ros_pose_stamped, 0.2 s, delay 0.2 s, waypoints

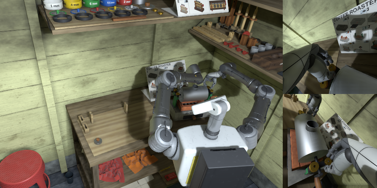R 772 -311 228, 0 0 -100, 64 76 0, 28, tips 15 28 135, 25 73 136, 7 73 135, -11 44 71. L 737 -28 229, 0 0 -100, -48 -88 0, 28, tips 15 -28 134, 26 -73 136, 7 -72 135, -11 -45 66. Base. Camera -679 480 1202, 81 -14 -58, -12 -99 7
right_pose: {position: {x: 0.7720, y: -0.3112, z: 0.2278}, orientation: {x: -0.343, y: -0.939, z: -0.001, w: 0.001}}
right_gripper: {position: 0.0284}
right_thumb: {thumb_x: 0.0149, thumb_y: 0.0283, thumb_z: 0.1345}
right_index: {index_x: 0.0254, index_y: 0.0728, index_z: 0.1355}
right_middle: {middle_x: 0.0071, middle_y: 0.0730, middle_z: 0.1353}
right_ring: {ring_x: -0.0111, ring_y: 0.0436, ring_z: 0.0708}
left_pose: {position: {x: 0.7373, y: -0.0280, z: 0.2286}, orientation: {x: 0.969, y: -0.246, z: 0.000, w: 0.001}}
left_gripper: {position: 0.0278}
left_thumb: {thumb_x: 0.0150, thumb_y: -0.0285, thumb_z: 0.1338}
left_index: {index_x: 0.0257, index_y: -0.0726, index_z: 0.1356}
left_middle: {middle_x: 0.0066, middle_y: -0.0724, middle_z: 0.1352}
left_ring: {ring_x: -0.0115, ring_y: -0.0449, ring_z: 0.0656}
base: {forward: 0.0000, left: 0.0000, turn_left: 0.000}

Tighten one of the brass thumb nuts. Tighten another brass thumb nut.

right_pose: {position: {x: 0.7721, y: -0.3114, z: 0.2277}, orientation: {x: -0.345, y: -0.939, z: 0.000, w: 0.002}}
right_gripper: {position: 0.0181}
right_thumb: {thumb_x: 0.0152, thumb_y: 0.0301, thumb_z: 0.1336}
right_index: {index_x: 0.0254, index_y: 0.0659, index_z: 0.1356}
right_middle: {middle_x: 0.0071, middle_y: 0.0651, middle_z: 0.1354}
right_ring: {ring_x: -0.0111, ring_y: 0.0435, ring_z: 0.0703}
left_pose: {position: {x: 0.7378, y: -0.0284, z: 0.2278}, orientation: {x: 0.969, y: -0.247, z: -0.001, w: 0.001}}
left_gripper: {position: 0.0190}
left_thumb: {thumb_x: 0.0152, thumb_y: -0.0292, thumb_z: 0.1339}
left_index: {index_x: 0.0257, index_y: -0.0653, index_z: 0.1356}
left_middle: {middle_x: 0.0066, middle_y: -0.0645, middle_z: 0.1352}
left_ring: {ring_x: -0.0105, ring_y: -0.0430, ring_z: 0.0714}
base: {forward: 0.0000, left: 0.0000, turn_left: -0.001}
